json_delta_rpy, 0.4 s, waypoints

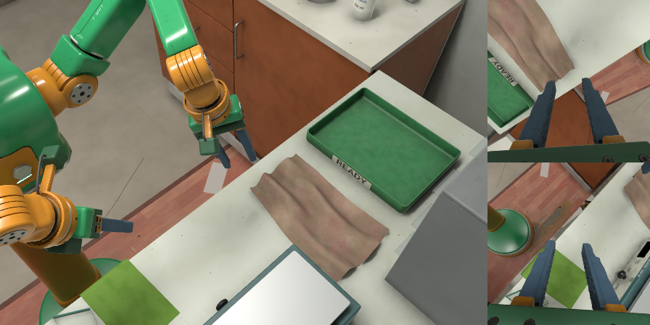R 307 93 152, -13 47 -87, 78 59 20, 36. L 333 334 136, 16 24 -96, -56 -78 -29, 36. Camera 698 3 802, -43 40 -81, 68 73 1

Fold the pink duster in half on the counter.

{"right": {"position": {"x": 8.6, "y": 18.0, "z": -13.1}, "rotation": {"roll": 6.2, "pitch": 5.9, "yaw": -12.8}}, "left": {"position": {"x": 31.7, "y": 26.1, "z": -11.5}, "rotation": {"roll": -8.6, "pitch": -12.1, "yaw": 39.3}}}
